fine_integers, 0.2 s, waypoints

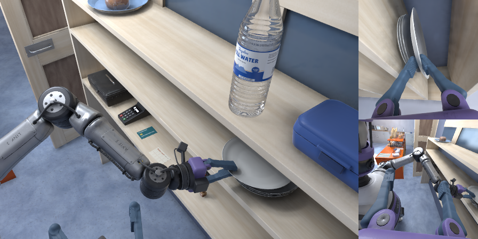R 283 -150 275, 14 97 -18, 97 -17 -17, 100. L 658 -68 59, 95 -27 -16, 16 -5 99, 3. Camera 243 -408 683, 44 61 -66, 82 -58 1
28324,-15026,27493,-15263,-11116,-11012,10000,65836,-6844,5899,14703,10962,9402,349

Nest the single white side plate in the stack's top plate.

28289,-15032,27502,-15261,-11118,-11015,10000,65796,-6936,5103,14874,11184,9300,0
